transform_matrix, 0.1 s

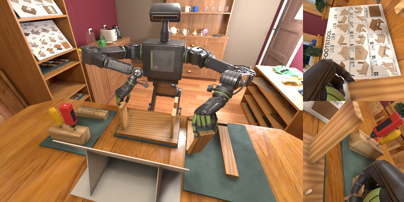R 373 -194 866, 1 -20 -98, 87 -49 11, 0, tips 17 37 106, 19 54 108, 7 44 66, -10 42 59, -22 41 54. L 625 266 990, 49 16 -86, -45 89 -9, 37, tips 15 -10 125, 15 -82 125, 6 -44 67, -10 -41 59, -22 -41 53. Base. Camera 1055 164 1397, -81 -20 -56, -24 97 0
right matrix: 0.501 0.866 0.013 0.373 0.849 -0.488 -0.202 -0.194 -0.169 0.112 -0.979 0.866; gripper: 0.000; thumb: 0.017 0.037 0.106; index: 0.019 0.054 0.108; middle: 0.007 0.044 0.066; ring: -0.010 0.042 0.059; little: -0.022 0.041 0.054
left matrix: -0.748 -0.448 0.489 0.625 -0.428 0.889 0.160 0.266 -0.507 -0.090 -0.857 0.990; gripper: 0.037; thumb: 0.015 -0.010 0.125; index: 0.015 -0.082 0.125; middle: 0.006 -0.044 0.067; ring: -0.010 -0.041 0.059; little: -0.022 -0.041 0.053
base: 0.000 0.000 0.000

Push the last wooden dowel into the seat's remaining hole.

right matrix: 0.496 0.868 0.009 0.363 0.851 -0.485 -0.200 -0.151 -0.169 0.107 -0.980 0.857; thumb: 0.018 0.039 0.105; index: 0.019 0.051 0.107; ring: -0.010 0.041 0.059; little: -0.021 0.041 0.054
left matrix: -0.690 -0.586 0.426 0.600 -0.565 0.803 0.190 0.265 -0.453 -0.109 -0.885 1.011; gripper: 0.022; thumb: 0.014 -0.016 0.125; index: 0.015 -0.076 0.125; little: -0.021 -0.041 0.053
